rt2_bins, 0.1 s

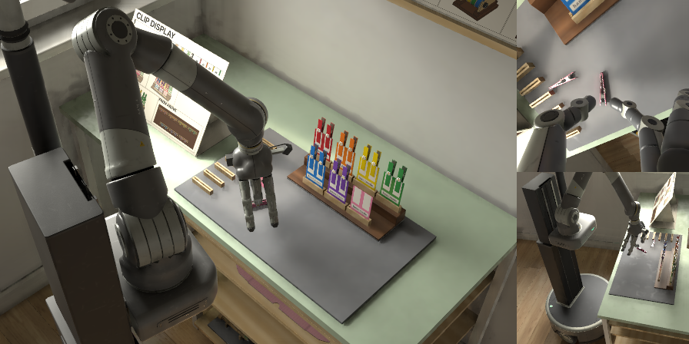R 437 217 82, 13 8 -99, -40 -91 -13, 23, tips 0 -24 176, 30 123 158, 0 22 178, -30 125 157. Base. Camera -231 -852 1361, 38 61 -69, 84 -54 0

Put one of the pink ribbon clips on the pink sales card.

0 124 130 125 120 128 133 216 128 128 128 128 128 128 128 128 128 128 128 128 128 128 128
